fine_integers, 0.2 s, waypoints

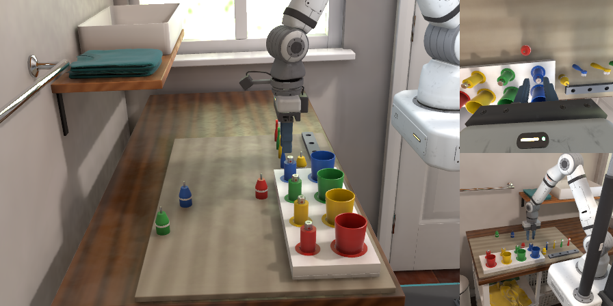R 484 167 129, 1 0 -100, -1 -100 0, 28. Base. Camera 606 1225 570, 0 -92 -40, -100 1 -4
48371,16706,12856,-31409,81,-108,2763,0,0,0

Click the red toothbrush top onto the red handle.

51501,18049,12236,-31410,81,-95,4363,3,-3,3
